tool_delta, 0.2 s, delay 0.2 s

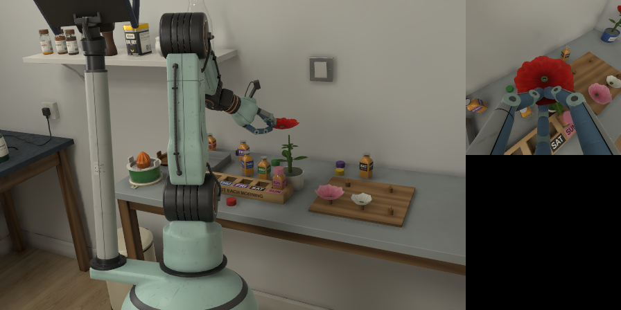R 85 480 1454, 72 58 38, 13 42 -90, 1, tips 0 -6 146, 7 4 146, -9 5 147. Base. Camera 702, -3 37 93, 100 7 0

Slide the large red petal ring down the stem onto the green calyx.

R514524507499501500499t500505498i494497497m506496497 B500500500
